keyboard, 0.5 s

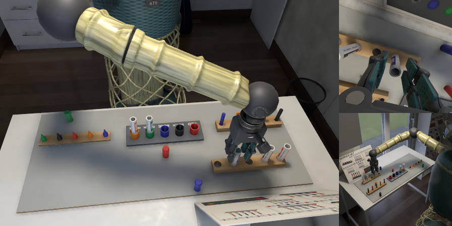R 223 686 440, 0 100 1, -99 0 -12, 39. Camera 781, 2 76 65, 100 -2 0

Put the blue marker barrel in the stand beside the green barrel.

> f1 x29
